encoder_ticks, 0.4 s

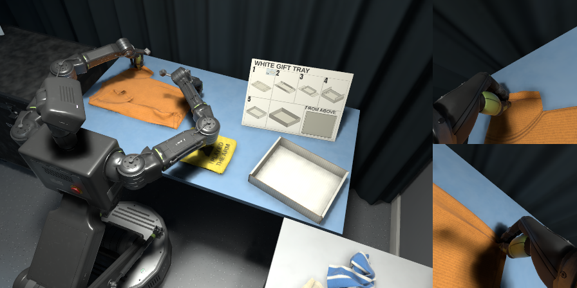R joints 87 33 -79 83 56 -75 53, 631 -162 821, 1 -1 -100, 100 -5 1, 0, tips 15 42 124, 21 54 126, 4 52 126, -13 47 122, -28 49 109. L joints 98 16 -102 47 -107 62 -129, 722 172 827, 2 2 -100, -97 -23 -2, 0, tips 14 -39 125, 21 -51 126, 3 -48 125, -12 -47 122, -27 -49 109. Torso joints 228. Base. Camera -430 -689 1892, 59 22 -78, 36 -93 1
3037,2424,1145,2989,2688,1189,2655,0,15,42,124,21,54,126,4,52,126,-13,47,122,-28,49,109,3167,2231,885,2584,834,2755,575,0,14,-39,125,21,-51,126,3,-48,125,-12,-47,122,-27,-49,109,228,0,0,2048

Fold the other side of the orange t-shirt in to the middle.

3044,2447,1151,3036,2670,1190,2668,0,20,77,105,19,31,116,5,41,120,-13,47,122,-28,49,109,3210,2286,886,2697,817,2762,603,0,20,-75,106,19,-28,115,5,-39,120,-12,-48,122,-27,-50,109,228,0,0,2048
